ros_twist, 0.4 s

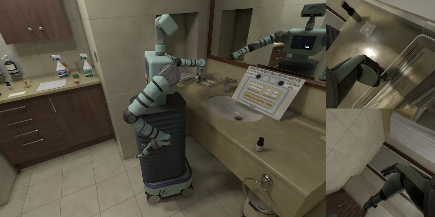R -211 -230 234, -71 62 -34, -60 -78 -18, 81, tips 13 -10 103, 18 89 104, 3 90 105. L 518 508 366, 44 12 -89, 85 24 46, 0, tips 13 -34 103, 18 -43 105, 3 -44 105. Base. Camera -164 -1075 1028, 14 85 -50, 98 -20 -6

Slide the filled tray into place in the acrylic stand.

right_twist: {linear: {x: 0.000, y: 0.000, z: 0.000}, angular: {x: 0.00, y: 0.00, z: 0.00}}
right_gripper: {position: 0.081}
right_thumb: {thumb_x: 0.000, thumb_y: 0.000, thumb_z: 0.000}
right_index: {index_x: 0.000, index_y: 0.000, index_z: 0.000}
right_middle: {middle_x: 0.000, middle_y: 0.000, middle_z: 0.000}
left_twist: {linear: {x: -0.001, y: 0.001, z: 0.000}, angular: {x: 0.00, y: 0.00, z: -0.08}}
left_gripper: {position: 0.000}
left_thumb: {thumb_x: 0.000, thumb_y: 0.000, thumb_z: 0.000}
left_index: {index_x: 0.000, index_y: 0.000, index_z: 0.000}
left_middle: {middle_x: 0.000, middle_y: 0.000, middle_z: 0.000}
cmd_vel: {linear: {x: 0.000, y: 0.000}, angular: {z: 0.000}}
